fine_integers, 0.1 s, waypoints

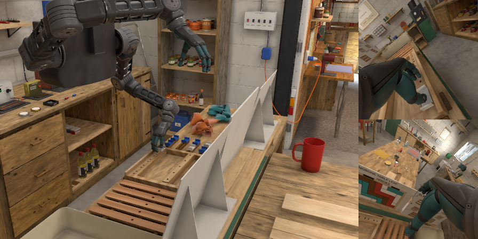R 592 10 591, 0 0 -100, 100 0 0, 96, tips 15 -12 123, 21 106 124, 4 106 125, -13 107 122. L 227 264 69, 4 -9 -99, -19 98 -10, 49, tips 16 -15 124, 24 -78 125, 6 -79 125, -10 -41 66. Base. Camera 1283 -1053 866, -54 76 -35, 81 58 2
59215,984,59068,-22211,-22215,-13,9600,1493,-1202,12307,2112,10563,12425,394,10632,12533,-1255,10667,12163,22665,26437,6915,-3011,30938,-1525,4865,1611,-1508,12400,2375,-7845,12530,589,-7900,12500,-1012,-4066,6567,0,0,0

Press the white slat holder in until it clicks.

59211,922,59000,-22212,-22215,-2,9600,1492,-1200,12307,2112,10562,12425,393,10631,12533,-1256,10666,12164,22478,26379,5894,-2994,30947,-1582,4943,1414,-1397,12412,2378,-7813,12524,586,-7829,12497,-1010,-4066,6578,4,2,-2
